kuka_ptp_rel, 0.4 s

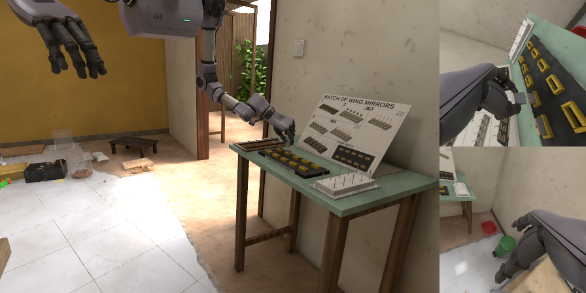R joints -25 96 92 -51 37 142, 454 -448 374, -8 16 -98, 93 37 -1, 96, tips 15 -12 123, 26 105 124, 5 106 125, -16 106 122, -40 102 103. L joints -19 6 91 -39 -29 16, 389 382 64, 17 52 -84, -98 12 -13, 10, tips 14 -28 124, 22 -63 125, 5 -45 63, -12 -43 55, -28 -40 51. Torso joints 630. Base. Camera 1013 -576 384, -72 63 -30, 66 75 1

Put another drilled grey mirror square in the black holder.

R: PTP_REL {A1 0.19, A2 -0.17, A3 -0.02, A4 -0.31, A5 0.19, A6 0.16}
L: PTP_REL {A1 7.40, A2 -2.59, A3 -16.50, A4 -44.21, A5 -1.06, A6 31.51}
L: GRIP(0.0)
